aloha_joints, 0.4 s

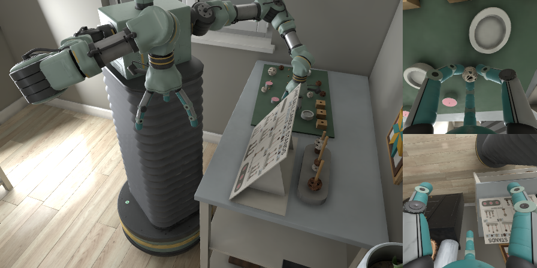R joints 105 37 -78 111 -119 133 119, 424 -157 371, 0 0 -100, 0 100 0, 142, tips 0 -82 147, 71 41 147, -71 41 147. L joints 51 89 -84 99 -115 67 -32, 308 560 29, 0 0 -100, 90 -44 0, 25, tips 0 22 146, 18 -11 146, -17 -9 147. Torso joints 396. Base. Camera 1017 -458 857, -63 44 -65, 58 82 0
[0.886, 1.550, -1.461, 1.736, -2.014, 1.177, -0.558, 0.18, 0.000, 0.022, 0.146, 0.018, -0.011, 0.146, -0.017, -0.009, 0.147, 1.833, 0.646, -1.354, 1.940, -2.085, 2.320, 2.079, 1.00, 0.000, -0.082, 0.147, 0.071, 0.041, 0.147, -0.071, 0.041, 0.147, 0.396, 0.000, 0.000, 0.000]

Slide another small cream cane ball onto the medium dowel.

[0.967, 1.572, -1.364, 1.789, -2.062, 1.406, -0.597, 0.07, 0.000, 0.012, 0.142, 0.006, -0.003, 0.140, -0.004, -0.003, 0.140, 1.832, 0.646, -1.354, 1.939, -2.085, 2.319, 2.078, 1.00, 0.000, -0.082, 0.147, 0.071, 0.041, 0.147, -0.071, 0.041, 0.147, 0.396, 0.000, 0.000, 0.000]
